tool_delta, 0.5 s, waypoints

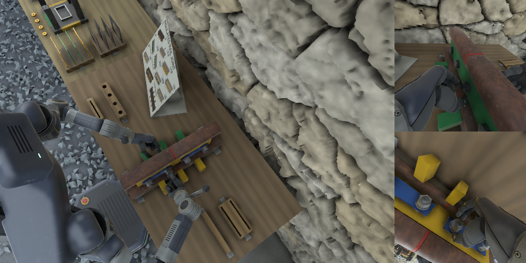R -45 1201 312, -54 12 83, 12 99 -6, 37, tips 14 21 124, 24 72 126, 7 73 126, -10 40 63, -21 39 58. L -119 1197 398, 40 71 -58, -83 0 -56, 10, tips 15 -30 124, 15 -65 126, 6 -43 74, -10 -40 66, -21 -39 60. Base. Camera 1286, 6 91 40, 100 -7 0

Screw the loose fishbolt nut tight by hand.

R500502480499500499499t501501501i500500500m500500500r500500503l501500501 L502501501499500500499t500500501i500502500m500500500l500501499 B499500500
